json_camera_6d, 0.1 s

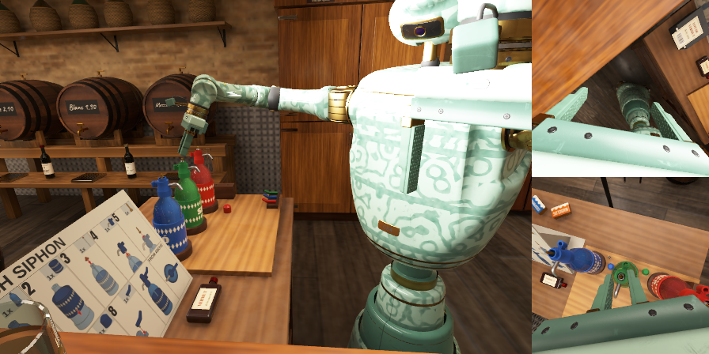R -269 -84 994, -37 92 13, -41 -28 87, 25. L 195 20 296, 3 95 32, -56 -25 79, 110. Base. Camera 531, -4 -94 -33
{"right": {"position": [-0.269, -0.084, 0.994], "rotation": [-0.836, -0.267, -0.480, -0.408, -0.283, 0.868], "gripper": 0.025}, "left": {"position": [0.195, 0.020, 0.296], "rotation": [-0.828, 0.208, -0.521, -0.560, -0.249, 0.790], "gripper": 0.110}, "base": [0.000, 0.000, 0.000]}

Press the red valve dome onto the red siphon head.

{"right": {"position": [-0.264, -0.111, 0.991], "rotation": [-0.867, -0.280, -0.413, -0.335, -0.287, 0.898], "gripper": 0.029}, "left": {"position": [0.195, 0.020, 0.296], "rotation": [-0.828, 0.208, -0.521, -0.560, -0.250, 0.790], "gripper": 0.110}, "base": [0.000, 0.000, 0.000]}
